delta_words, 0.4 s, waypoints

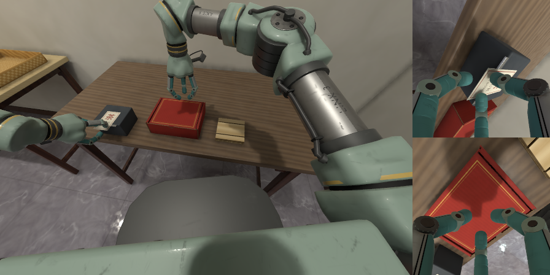R -86 340 471, 0 100 0, 8 0 -100, 30, tips 0 -23 147, 20 12 147, -20 11 147. L -409 411 356, 10 73 67, -80 -34 49, 28, tips 0 22 146, 19 -11 147, -19 -10 146. Base. Camera 492, 0 80 60, 100 0 0

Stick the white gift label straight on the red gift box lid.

R up 1 near 1 tipaway 0 close 1t500500500i500499500m500500500 L right 1 down 1 away 9 tipaway 0 close 8t500496500i496503500m504502500 B500500500
